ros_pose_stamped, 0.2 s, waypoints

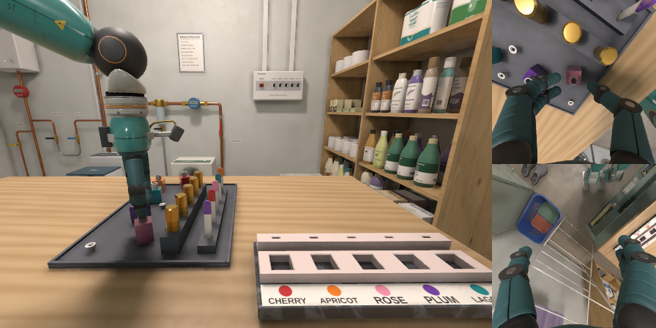R 329 -270 377, 0 0 -100, 0 100 0, 126, tips 0 -75 146, 12 74 147, -12 74 147. L 281 438 81, 1 0 -100, -31 -95 0, 39, tips 0 29 146, 12 -27 147, -12 -27 147. Base. Head 45 14. Camera 174 66 237, 68 69 -25, 71 -70 0
right_pose: {position: {x: 0.3291, y: -0.2700, z: 0.3769}, orientation: {x: 0.001, y: -1.000, z: 0.000, w: 0.000}}
right_gripper: {position: 0.1261}
right_thumb: {thumb_x: 0.0000, thumb_y: -0.0749, thumb_z: 0.1456}
right_index: {index_x: 0.0115, index_y: 0.0737, index_z: 0.1467}
right_middle: {middle_x: -0.0115, middle_y: 0.0737, middle_z: 0.1467}
left_pose: {position: {x: 0.2806, y: 0.4376, z: 0.0810}, orientation: {x: -0.988, y: 0.156, z: -0.003, w: 0.001}}
left_gripper: {position: 0.0392}
left_thumb: {thumb_x: 0.0000, thumb_y: 0.0290, thumb_z: 0.1457}
left_index: {index_x: 0.0115, index_y: -0.0273, index_z: 0.1466}
left_middle: {middle_x: -0.0115, middle_y: -0.0273, middle_z: 0.1466}
base: {forward: 0.0000, left: 0.0000, turn_left: 0.000}
head: {pan: 0.792, tilt: 0.250}

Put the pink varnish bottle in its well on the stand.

right_pose: {position: {x: 0.3290, y: -0.2699, z: 0.3770}, orientation: {x: 0.001, y: -1.000, z: 0.000, w: 0.001}}
right_index: {index_x: 0.0115, index_y: 0.0736, index_z: 0.1468}
right_middle: {middle_x: -0.0115, middle_y: 0.0736, middle_z: 0.1468}
left_pose: {position: {x: 0.2797, y: 0.4382, z: 0.0643}, orientation: {x: -0.988, y: 0.156, z: -0.005, w: 0.004}}
left_gripper: {position: 0.0391}
left_thumb: {thumb_x: 0.0000, thumb_y: 0.0285, thumb_z: 0.1458}
left_index: {index_x: 0.0115, index_y: -0.0275, index_z: 0.1470}
left_middle: {middle_x: -0.0115, middle_y: -0.0275, middle_z: 0.1470}
base: {forward: -0.0001, left: 0.0002, turn_left: 0.000}
head: {pan: 0.790, tilt: 0.250}
